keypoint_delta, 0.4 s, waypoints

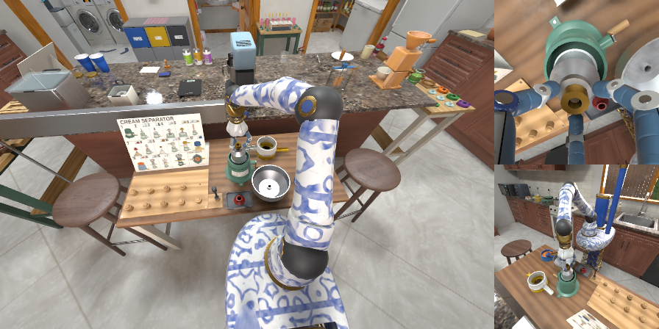R -43 584 539, 0 100 -1, 56 -1 -83, 43, tips 0 -30 147, 25 14 146, -26 14 147. Base. Head -6 54. Camera 800, 0 81 59, 100 0 0

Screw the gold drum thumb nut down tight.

R500500500515500477484501523t500508499i493497499m508496498 B500500500
